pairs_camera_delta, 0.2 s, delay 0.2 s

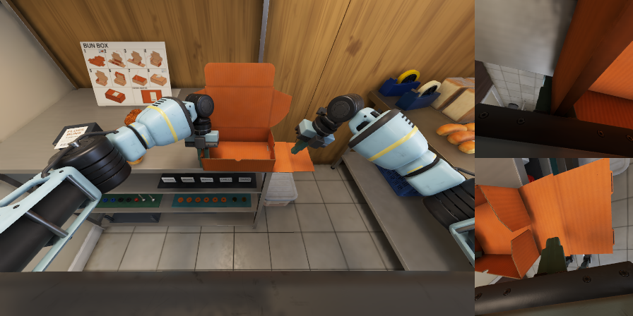R 214 -29 588, -37 51 78, 93 26 26, 0. L -124 19 595, -2 90 43, 100 1 1, 9. Base. Head 0 50. Camera 1315, 0 -64 -77

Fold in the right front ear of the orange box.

R: position x=+95 y=-11 z=+31 rotation rx=+6.5 ry=-18.4 rz=+20.2 | L: position x=-2 y=+9 z=+5 rotation rx=-3.5 ry=-0.7 rz=+0.0 grip=-3 | base forward=+0 left=+0 turn_left=+0.0 | head pan=+0.2 tilt=+0.0
